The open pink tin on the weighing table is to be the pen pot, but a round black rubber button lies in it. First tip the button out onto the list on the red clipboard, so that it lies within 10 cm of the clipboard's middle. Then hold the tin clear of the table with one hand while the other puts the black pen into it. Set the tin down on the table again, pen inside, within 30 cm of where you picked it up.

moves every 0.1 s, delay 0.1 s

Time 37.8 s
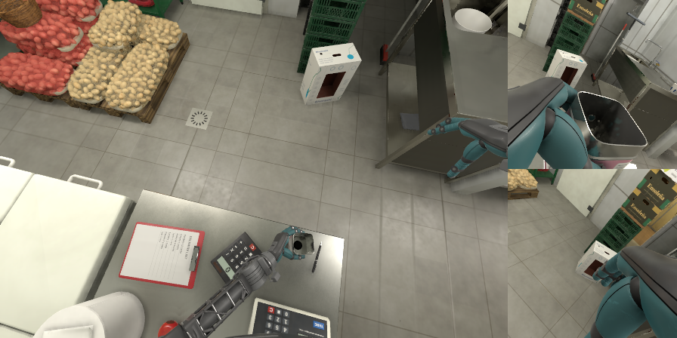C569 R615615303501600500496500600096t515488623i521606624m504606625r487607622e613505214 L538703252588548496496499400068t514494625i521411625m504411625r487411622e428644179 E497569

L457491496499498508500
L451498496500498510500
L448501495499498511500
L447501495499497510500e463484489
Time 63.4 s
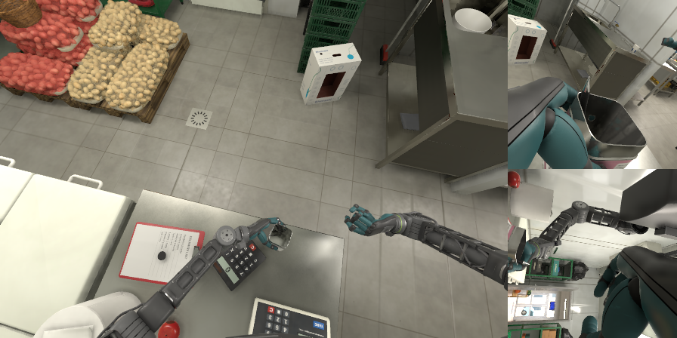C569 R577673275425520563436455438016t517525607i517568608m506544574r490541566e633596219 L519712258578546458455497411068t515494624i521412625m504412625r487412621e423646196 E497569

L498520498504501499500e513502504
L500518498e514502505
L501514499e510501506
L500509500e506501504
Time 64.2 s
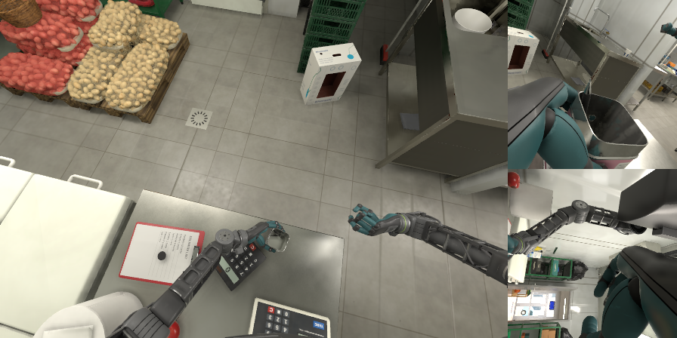C569 R577673275425520563436455438016t517525607i517568608m506544574r490541566e633596219 L518722257579546460453503412068t516494624i521412625m504412625r488412621e429647198 E497569

L499502500t500480499i499512500m500506500r500503500
Lt499500500i500501500m500501500r500500501
Lt500502500i500498500m500498500r500498500
Lt500503500i500495500m500496500r500496500
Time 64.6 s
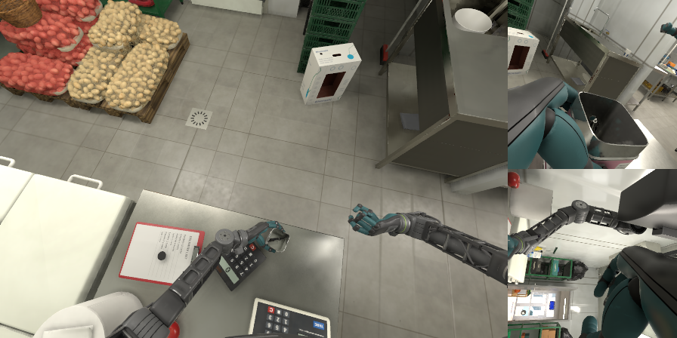C569 R577673275425520563436455438016t517525607i517568608m506544574r490541566e633596219 L518722257579546460453503412071t516497624i521412625m505412625r488412622e429647198 E497569

Lt500510499i500489500m500489500r500490499
Lt499517498i500487500m500484500r500487500
Lt499511499i499494500m500490500r500491500
Lt499503500i499497500r500494500
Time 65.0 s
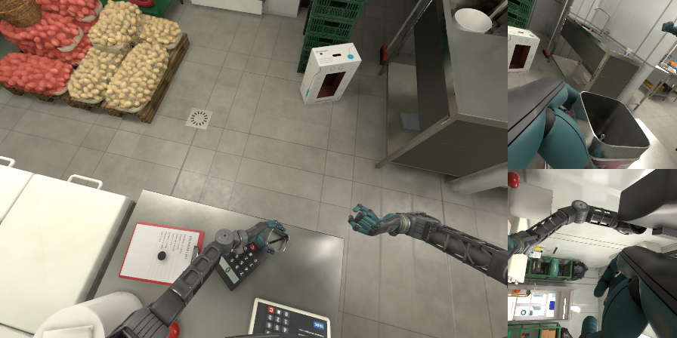C569 R577673275425520563436455438016t517525607i517568608m506544574r490541566e633596219 L518722257579547460453502412092t516507624i522400625m505400625r488402621e429647198 E497569

Li500499500
hold
L497498502
L491493505t500499500
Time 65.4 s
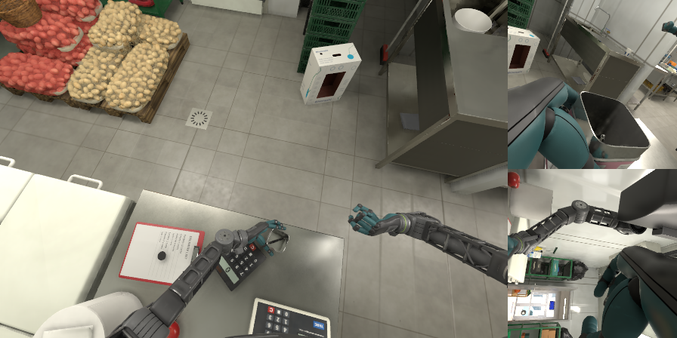C569 R577673275425520563436455438016t517525607i517568608m506544574r490541566e633596219 L518722257579547460453502412096t515510624i521397625m505396625r488396621e429647198 E497569

L485489508
L480486509
L478482511
L476479512
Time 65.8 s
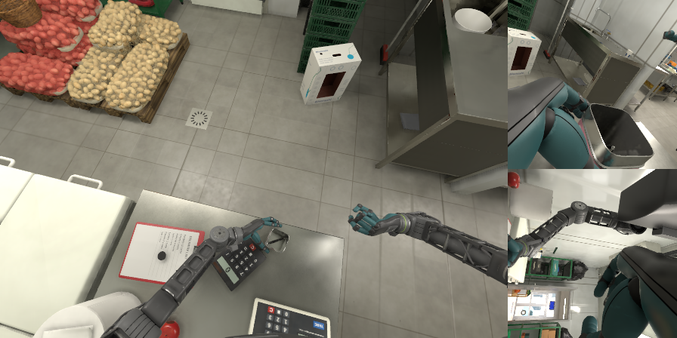C569 R577673275425520563436455438016t517525607i517568608m506544574r490541566e633596219 L511717260579547460453502412096t515509624i521397625m505396625r488396621e421646197 E497569

L476475513
L477471512
L479468511
L481466510
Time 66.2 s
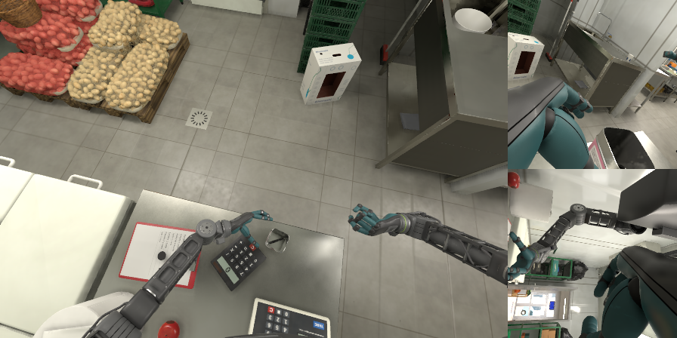C569 R577673275425520563436455438016t517525607i517568608m506544574r490541566e633596219 L502707265578547460453502412096t515509624i521397625m505396625r488396621e412644197 E497569

L484468508e475490501
L487473507e479491501
L492481505e487494501
L497491502e495498500
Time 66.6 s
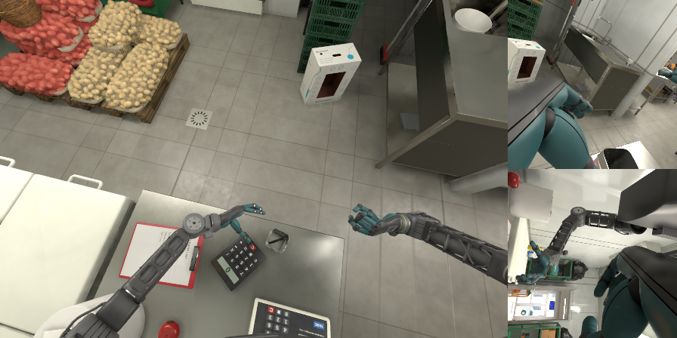C569 R577673275425520563436455438016t517525607i517568608m506544574r490541566e633596219 L495693269578547459453502412096t515509624i521397625m505396625r488396621e402640197 E497569

Le499500499
hold
hold
hold
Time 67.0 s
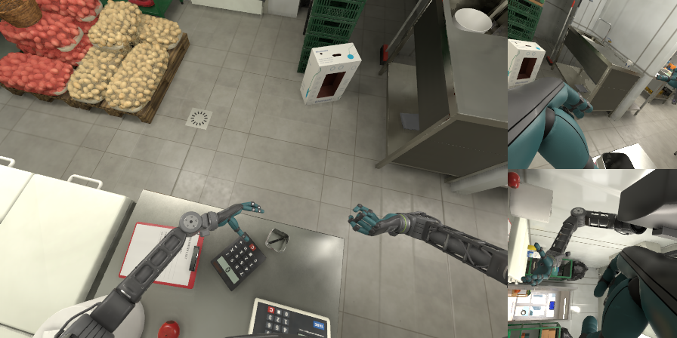C569 R577673275425520563436455438016t517525607i517568608m506544574r490541566e633596219 L494691269578547459453502412096t515509624i521397625m505396625r488396621e400639197 E497569

hold
hold
hold
hold
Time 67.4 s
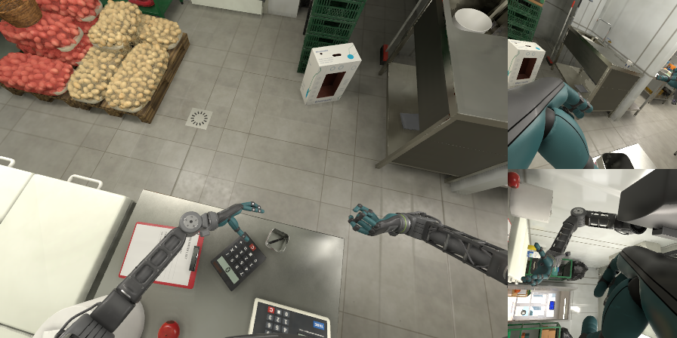C569 R577673275425520563436455438016t517525607i517568608m506544574r490541566e633596219 L495691269578547459453502412096t515509624i521397625m505396625r488396621e400639197 E497569

hold
hold
hold
hold
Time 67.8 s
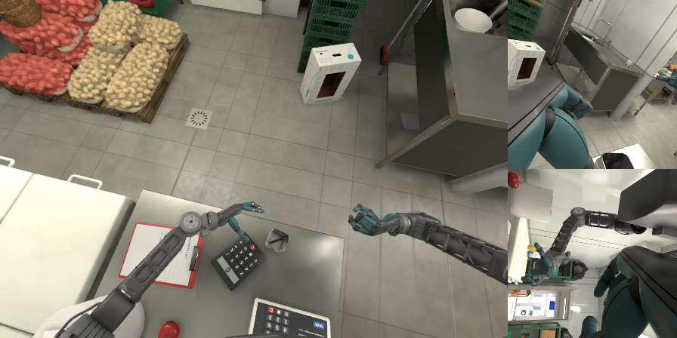C569 R577673275425520563436455438016t517525607i517568608m506544574r490541566e633596219 L495691269578547459453502412096t515509624i521397625m505396625r488396621e400639197 E497569

done
